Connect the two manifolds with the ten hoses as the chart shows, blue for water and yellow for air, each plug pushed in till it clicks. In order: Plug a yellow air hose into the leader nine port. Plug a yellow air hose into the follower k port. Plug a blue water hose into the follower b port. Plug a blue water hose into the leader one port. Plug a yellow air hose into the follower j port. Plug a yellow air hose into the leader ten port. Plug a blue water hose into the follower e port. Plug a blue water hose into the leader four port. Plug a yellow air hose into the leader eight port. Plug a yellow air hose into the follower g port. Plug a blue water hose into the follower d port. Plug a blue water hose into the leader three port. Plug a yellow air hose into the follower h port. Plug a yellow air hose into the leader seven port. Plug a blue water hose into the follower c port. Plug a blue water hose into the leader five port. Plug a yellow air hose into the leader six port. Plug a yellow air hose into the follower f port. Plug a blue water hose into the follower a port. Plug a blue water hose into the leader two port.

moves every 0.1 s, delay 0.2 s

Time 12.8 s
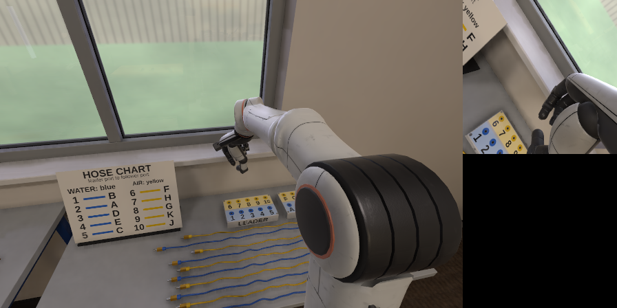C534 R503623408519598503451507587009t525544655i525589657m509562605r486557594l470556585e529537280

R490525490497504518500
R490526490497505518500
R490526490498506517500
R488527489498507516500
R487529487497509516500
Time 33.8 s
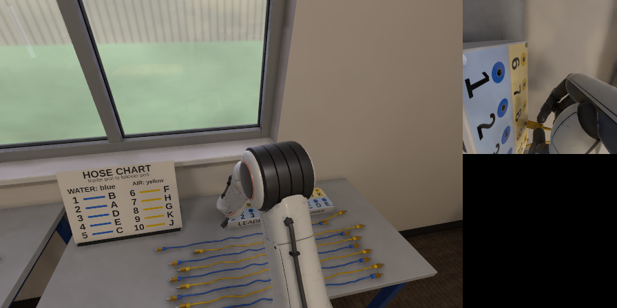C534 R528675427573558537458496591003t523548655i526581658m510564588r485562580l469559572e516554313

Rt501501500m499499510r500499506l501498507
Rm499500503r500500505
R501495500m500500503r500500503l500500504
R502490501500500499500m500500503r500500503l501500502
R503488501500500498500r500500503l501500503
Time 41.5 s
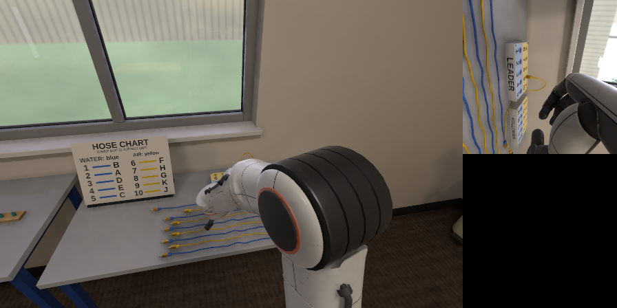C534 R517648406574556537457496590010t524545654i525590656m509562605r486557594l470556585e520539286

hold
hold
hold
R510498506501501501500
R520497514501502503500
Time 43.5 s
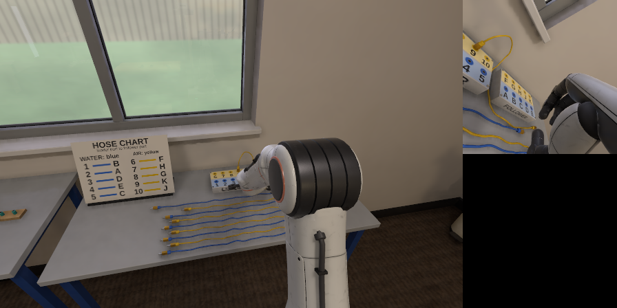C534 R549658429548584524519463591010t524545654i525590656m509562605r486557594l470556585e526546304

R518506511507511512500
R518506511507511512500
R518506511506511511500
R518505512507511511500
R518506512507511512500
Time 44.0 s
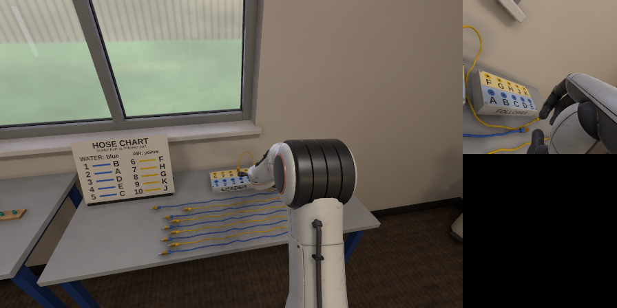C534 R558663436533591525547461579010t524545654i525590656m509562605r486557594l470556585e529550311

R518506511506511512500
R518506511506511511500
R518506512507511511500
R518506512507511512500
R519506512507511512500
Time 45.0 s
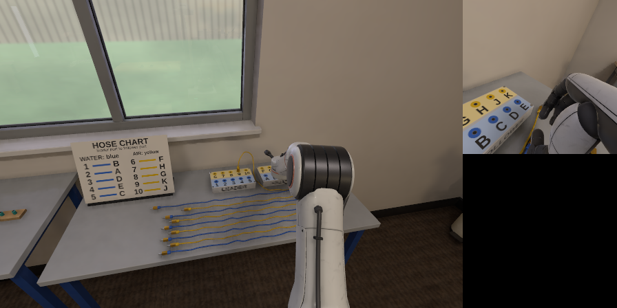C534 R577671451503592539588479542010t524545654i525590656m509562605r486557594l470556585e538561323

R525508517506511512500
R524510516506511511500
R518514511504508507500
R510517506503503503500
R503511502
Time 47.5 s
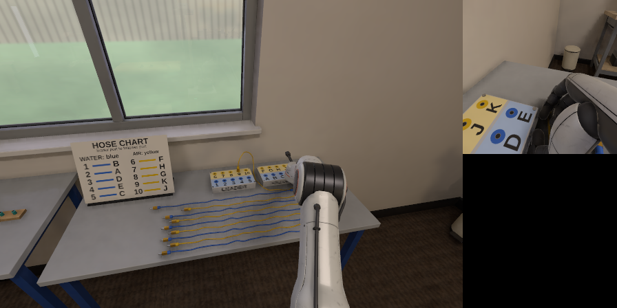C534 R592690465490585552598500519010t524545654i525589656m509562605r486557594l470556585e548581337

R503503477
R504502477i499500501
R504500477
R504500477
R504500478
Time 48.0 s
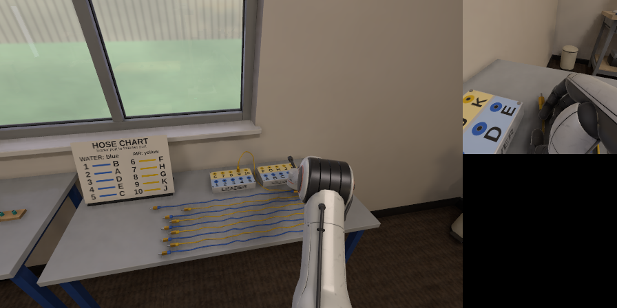C534 R593691456491585552598499519010t524545654i525589657m509562605r486557594l470556585e548576334

R504499479
R502495488
R500489498
R499480502
R499476500
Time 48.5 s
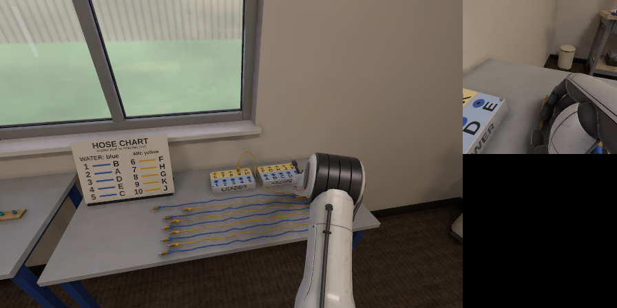C534 R595690448490585552598500519010t524545654i525589657m509562605r486557594l470556585e549570329

R499483499
hold
hold
hold
R496489497
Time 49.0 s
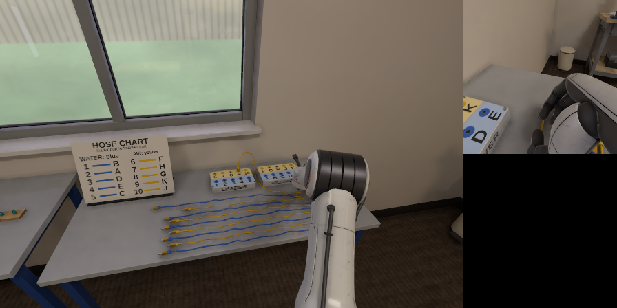C534 R595683448490585552598500519010t524545654i525589657m509562605r486557594l470556585e548566327

R492481494500503500500
R488484492500509500500
R485494491500514500500
R483498491500516500500
R484498491499517500500
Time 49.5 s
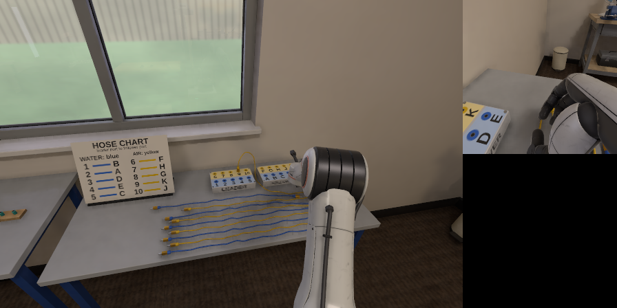C534 R592677446493585553599500512010t524545654i525589657m509562605r486557594l470556585e545563324

R486498491499517500500
R487499492499518500500
R488499493499518500500
R487498493500517500500
R487498493500517500500
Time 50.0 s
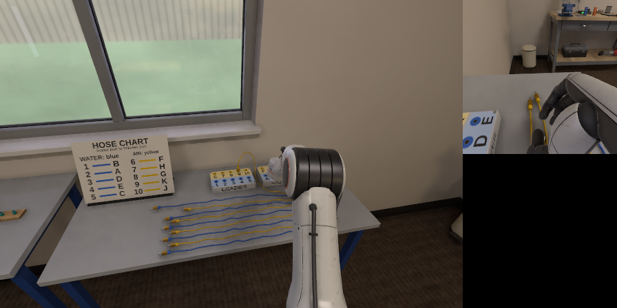C534 R585676441510585552598500480010t524545654i525589657m509562605r486557594l470556585e537564327

R488499493499517500500
R488499494499517500500
R488498494500517500500
R488498493500517500500
R488499493499517500500
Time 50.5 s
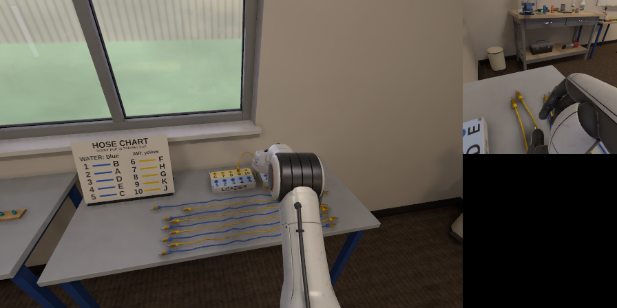C534 R579675437528585545585500447010t524545654i525589657m509562605r486557594l470556585e531571332

R488499494499517500500
R488499494500518500500
R488499493500518500500
R487499493500517500500
R486501492500517500500
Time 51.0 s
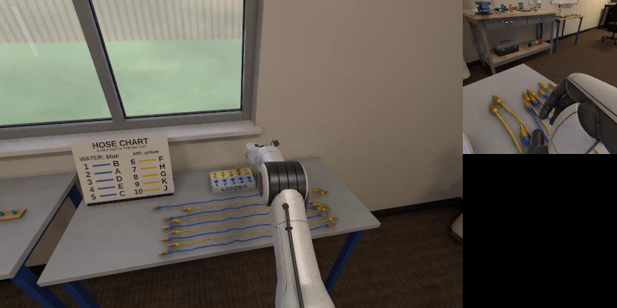C534 R573674433541585534563501422010t524545654i525589657m509562605r486557594l470556585e527581339

R488504493500516500500
R496511496500511500500
R503516500500506500500
R505512500
hold
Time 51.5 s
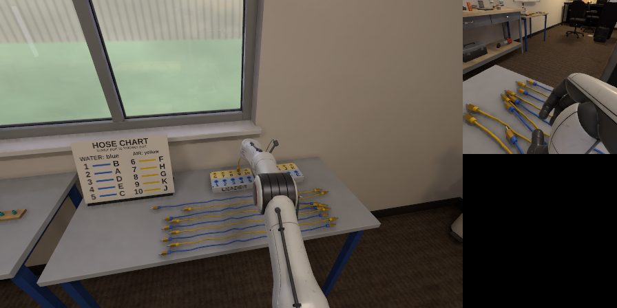C534 R568677430548585522541501409010t524545654i525589657m509562605r486557594l470556585e525595345

R501498499
hold
hold
hold
R504508506
R508517512
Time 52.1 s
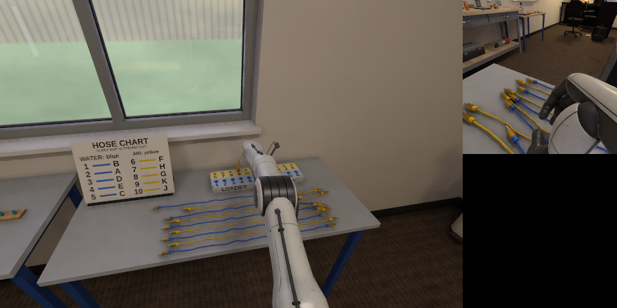C534 R569679430548585521540501408010t524545654i525589657m509562605r486557594l470556585e526598346

R511522510
R511519506
R510515504
R509513503
R505510501
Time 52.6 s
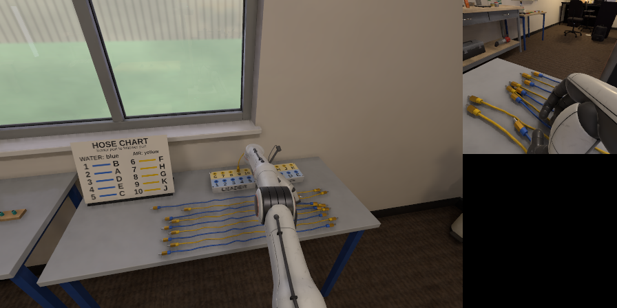C534 R572686434548585521539500408010t524545654i525589657m509562605r486557594l470556585e528611349

R502506500
R500503499
hold
Rt499498501i500500499
Rt499498502
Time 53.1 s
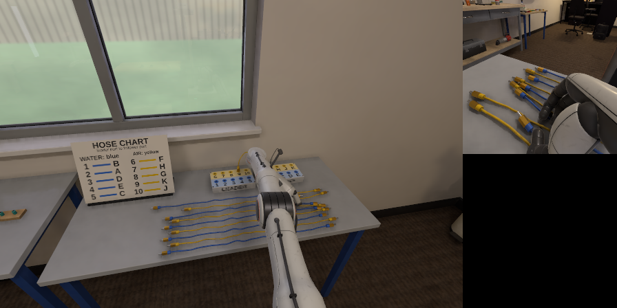C534 R575692435548585522540501408009t525545654i525589657m509562605r486557594l470556585e529616350

Rt499501502i500496500
Rt500503501i501495500
Rt500503501i501495500
Rt500503501i501495500
Rt499497500i500495500
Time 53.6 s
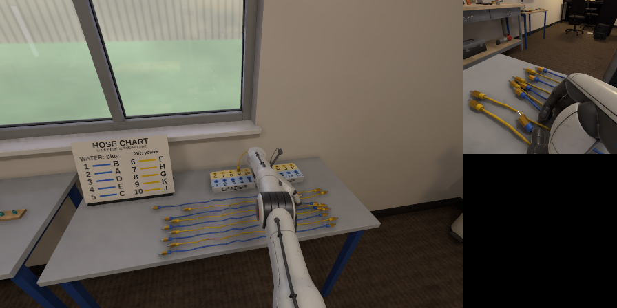C534 R575692436548585522540501408006t525547654i525587657m509562605r486557594l470556585e529616350

Rt499497500i500495500
Ri500495500
Ri501495500
Ri501495500
Ri501495499
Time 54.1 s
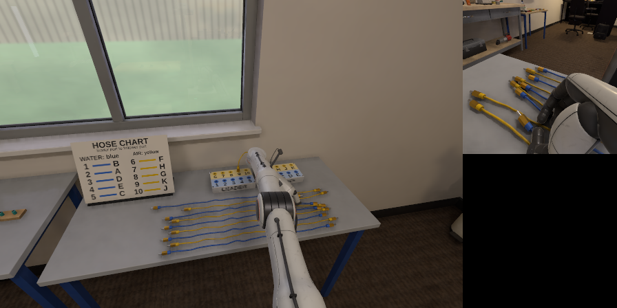C534 R575692436548585522540501408002t525547653i526579657m509562605r486557594l470556585e529616350

Ri500495499
Rt499501501i500499499
Rt500506500i501496498m500500499r500500498l500500498
Rt499503501i500498500m500500501r500500499l500499500
R500501498i500500501
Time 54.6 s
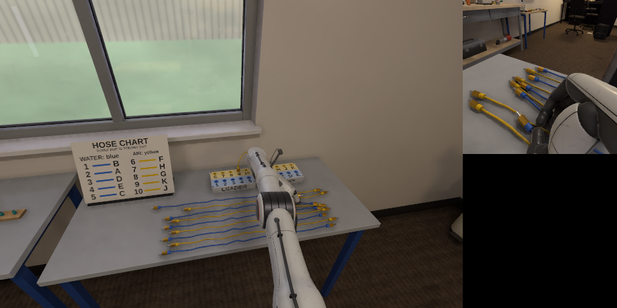C534 R575692436548585522540501408000t525547653i527573657m509562605r486557594l470556585e529616350

R500498498t500509497i501494496m500500498r500500499l501500499
R500495498t501517493i503486491m500499495r500500496l501501496
R500490498t502521490i504482487
R500487498t502520491i504482489m500500495r500500496l501501496
R500483498i504482489m500500495r500500496l501501496
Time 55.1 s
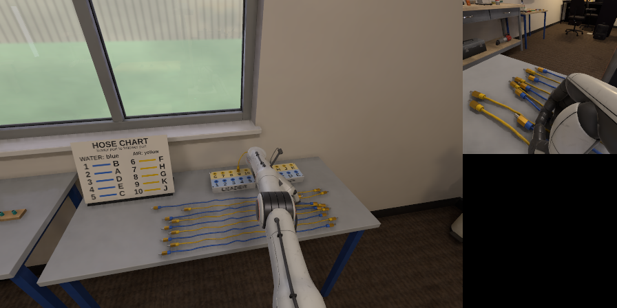C534 R575691435548585522540501408000t525553653i527570655m509562604r486557592l470555584e529615350

R500482499t503520490i504482488m500500496r500501496
R500488499i504486489m500500496r500501496l500501497
Rt502515492i503490492m500500496r499501496l500501497
Rt501510495i502494495m500500496r499501496l500501497
Rt500505497i501499498m500500496r499501496l500501497
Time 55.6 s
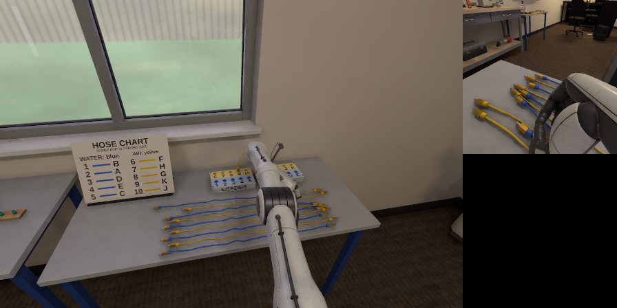C534 R575684435548585522540501408000t525555654i527569655m510561596r486558585l470557577e529610349

Rt500499499i500503500m500501496r500501496l500501497
Rt500497500i499504501r500501497l500501497
R495499496m499502500r500502501l500500501
R487500492t500501499i500499499m499501504r500501504l501499504
R477501489t502511495i502490494m500500505r500500505
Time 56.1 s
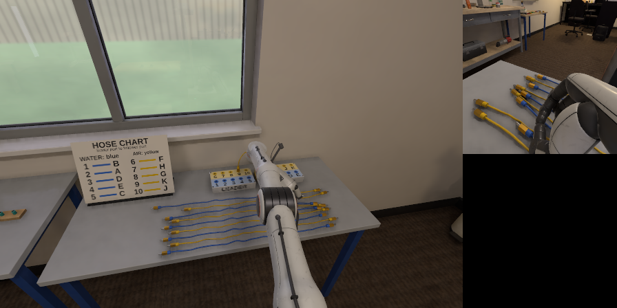C534 R575684435548585521540501408000t524554653i528574655m510562589r486559579l469559572e529611349

R469503486t502519491i503483489m500500502r500500502
R464504483t499496503i498504503m500499513r500498511l500497510
R464504483t500498503i498505503l500497509
R464505483t500498503i499505503
R465507483t500501501
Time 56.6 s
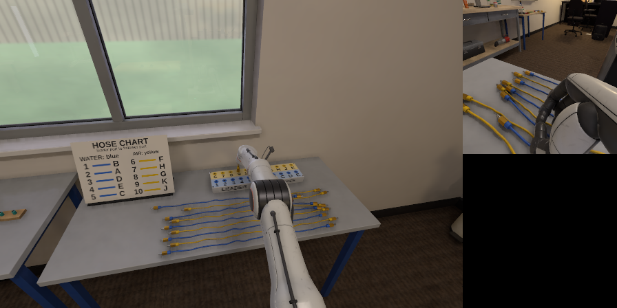C534 R564685430549585522540501408000t524557651i528572654m509563594r486559584l470558576e523601346

R469508485t500503500l501500500
R477508489t500502498i500499498
R487506493t502509495i502492494m500500496r500500497l501501497
R495503497t503516490i503485489m500499495r500500496l501501496
R499500499t503515492i503486491m500500495r500500496
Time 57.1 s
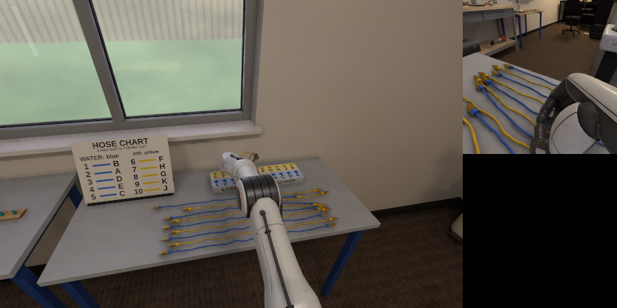C534 R544690422549584522540501408000t524557654i527577657m509562605r486557594l470555584e514596344

Rt502509495i502491494m500500495r500500496l501501496
Rt501504498i501496498m500500496r500500496
Rt501499500i501501500m500500496r500501496l500501497
R501499499t499495502i498505502m500500496r500501496l500501497
R502500499m500500496r499501496l500501497
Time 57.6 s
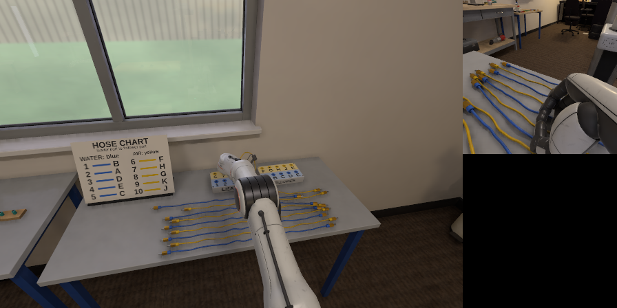C534 R543690421548585522540501408000t525559651i528575654m509562597r486557587l470557578e514596344

Rm500501497r499501497l500501498
Rt501506497i501493496m500501501r499501500l500500501
Rt502515492i503484491m500501501l500499501
Rt503518490i504482489m500501499r500502499l500500499
Rt502514493i502487493m500500496r500501496l500501497
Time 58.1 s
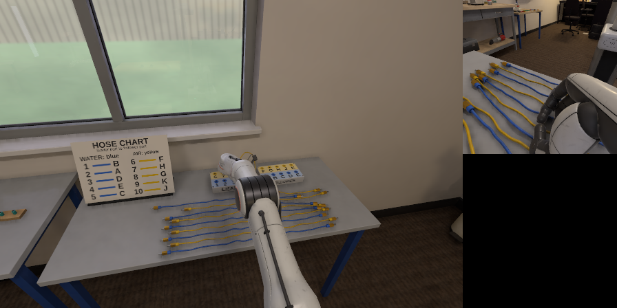C534 R543691421548585522540501408000t524556653i527578655m509563593r486559583l469558575e514596344

Rt502511494i502490494m500500497r500501497l500501498
Rt501503497i501499498m500499502r500499502l501499502
Rt500490501i499512502m500498510r500496505l502496505
Rt499483503i497520504m500499513r500498507l501498505
Ri497517504m500500510r500499505l500499504
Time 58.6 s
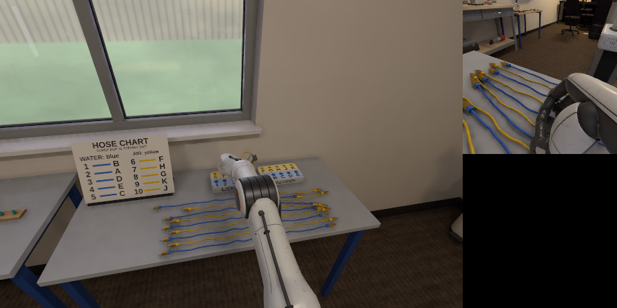C534 R543691421548585522540501408000t525559651i528574653m509563591r486560581l469558574e514596344

Ri498507502m500501505r500500504l500500503
Rt500498500i499500500r500500503l501500502
R500497499i500498500r500500503l501500502
R500493500t501501500r500500503l501500503
R500488500i500498500r500500503
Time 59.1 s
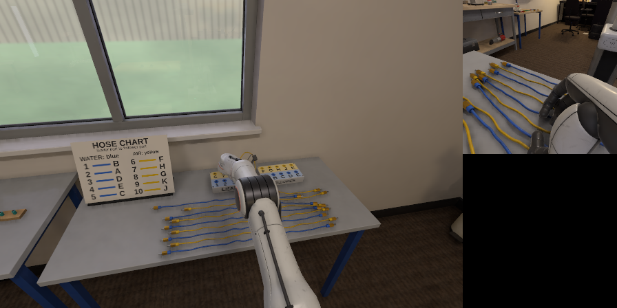C534 R543691421548585522540501408014t524542654i525593657m509562605r486557590l469556581e514596344

R501482499t500501501l500500502
R501473499
R500467499t500501500
R500465499
R501469499
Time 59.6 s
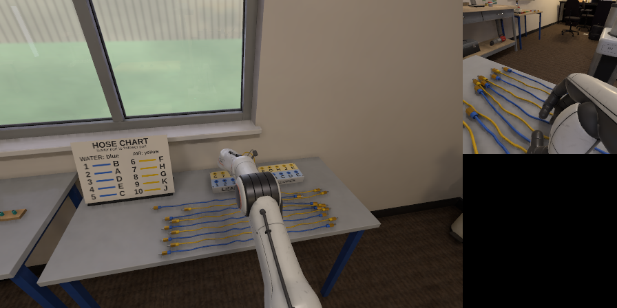C534 R543683421548585522540501408012t524543655i525590657m509562605r486557593l470555584e514592342

R501482499
R501495499
hold
hold
R500490498
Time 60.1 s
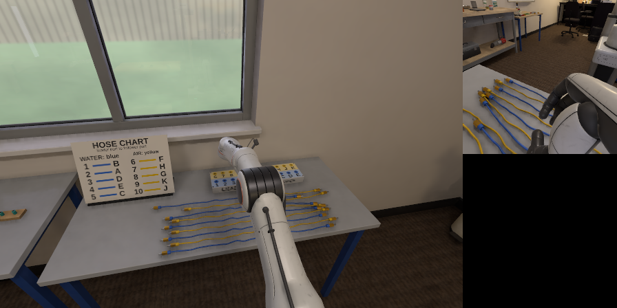C534 R543670421548585522540501408011t524544654i525590657m509562605r486557593l469555584e515586340

R500479497
R502471491
R504469484
R505472476
R505478471
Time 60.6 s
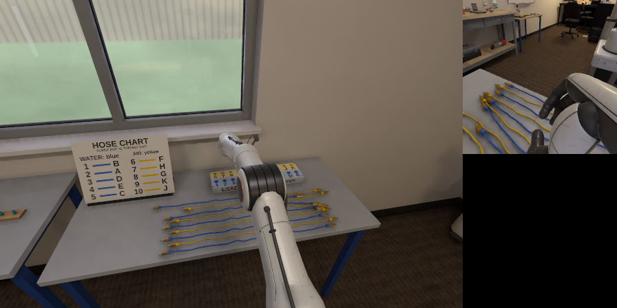C534 R544663420548585522540501408011t524544654i525590657m509562605r486557593l469555584e515581337

R505487473
R504492479
R502497489
R501499496
hold
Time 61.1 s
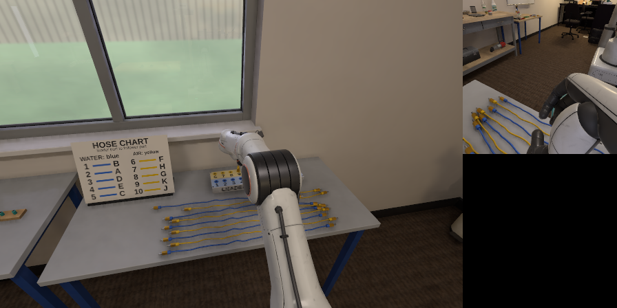C534 R546653408548585523541502409011t524544654i525590657m509562605r486557593l469555584e517566327

hold
B501500500
B507503500
B519509500
B532515500
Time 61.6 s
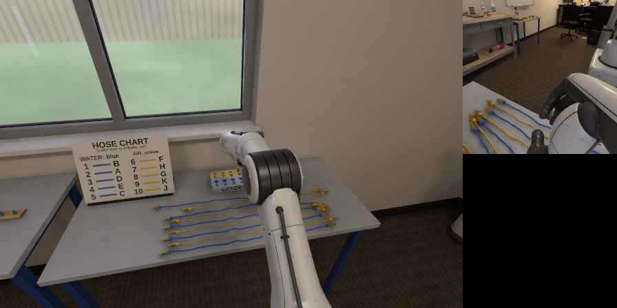C534 R546653407548585522540501408011t524544654i525590657m509562605r486557593l469555584e518566327

B543519500
B550522501
B554524501
R500499499 B552524500
B549522500
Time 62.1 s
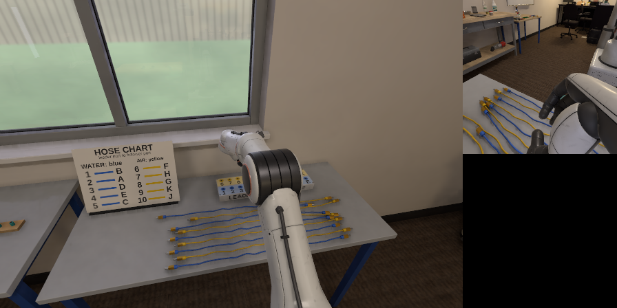C534 R546653407548585522540501408011t524544654i525590657m509562605r486557593l469555584e517566327

B542518500
R501499498500500500500 B531514500
R502499498 B519509500
Rt500501500
hold
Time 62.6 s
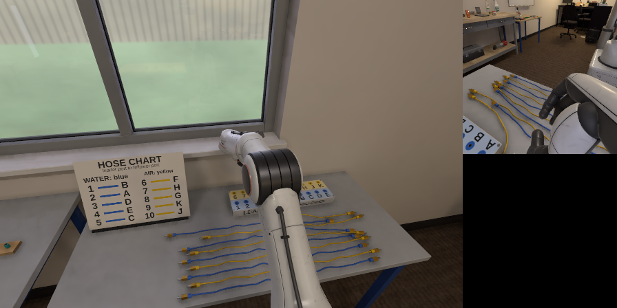C534 R546653406549585521540500408011t524544654i525590657m509562605r486557593l469555584e518565326

hold
hold
hold
hold
hold
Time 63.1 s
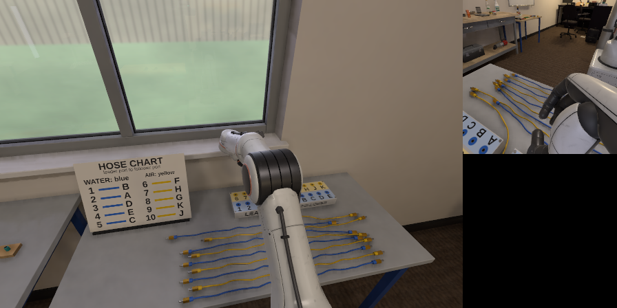C534 R546653407548585521540500408010t524544654i525590657m509562605r486557593l469555584e518566327

R511498495
R522497490
R533500485
R539505483
R542509481
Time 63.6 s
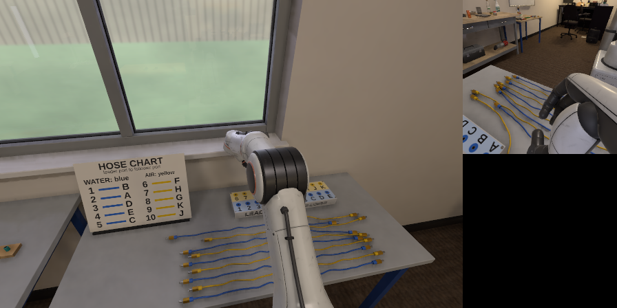C534 R552653404548585522540501408010t524544654i525590657m509562605r486557593l469555584e520563325

R542509481
R542509481
R541511482
R538517483
R535523484
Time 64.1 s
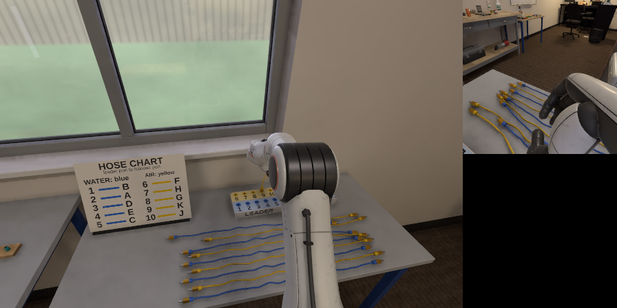C534 R575658395548585522540501408010t524544654i525590657m509562605r486557593l469555584e529557320

R530530488
R525535492
R518531497
R512522499
R506510500
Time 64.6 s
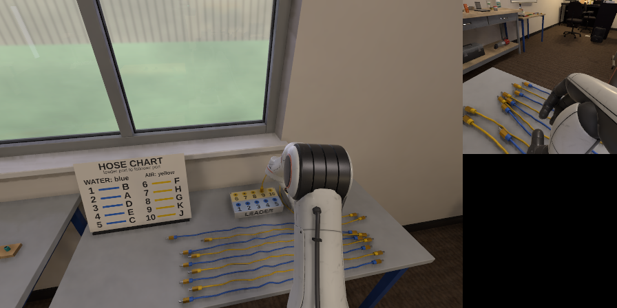C534 R592674389548585521540500408010t524545654i525590657m509562605r486557593l469555584e536559322

R502502499500500500500
hold
hold
R504490503
R511482507500501500500
R524486515500504500500
